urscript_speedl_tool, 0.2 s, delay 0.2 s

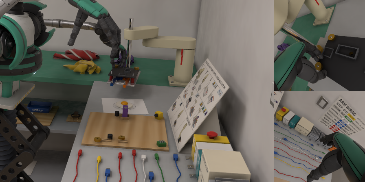R -94 257 1175, 0 100 0, 100 0 -7, 96, tips 15 -12 123, 21 106 124, 4 106 125, -13 107 122, -28 104 102. L -52 580 2204, 1 100 1, -72 1 -69, 33, tips 15 -23 124, 23 -70 126, 6 -71 125, -10 -40 66, -21 -38 58. Base. Camera 713, 2 31 95, 100 -8 0

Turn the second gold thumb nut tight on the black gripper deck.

speedl(in_tool([0.000, 0.000, 0.000, 0.00, 0.00, 0.00]), a=5) # right
rq_move(0) # right
set_thumb([0.000, 0.000, 0.000]) # right
set_index([0.000, 0.000, 0.000]) # right
set_middle([0.000, 0.000, 0.000]) # right
set_ring([0.000, 0.000, 0.000]) # right
set_little([0.000, 0.000, 0.000]) # right
speedl(in_tool([-0.034, -0.010, 0.001, 0.00, 0.00, 0.00]), a=5) # left
rq_move(169) # left
set_thumb([0.000, 0.000, 0.000]) # left
set_index([0.000, 0.000, 0.000]) # left
set_middle([0.000, 0.000, 0.000]) # left
set_ring([0.000, 0.000, 0.000]) # left
set_little([0.000, 0.000, 0.000]) # left
set_base([0.000, 0.000, 0.00])
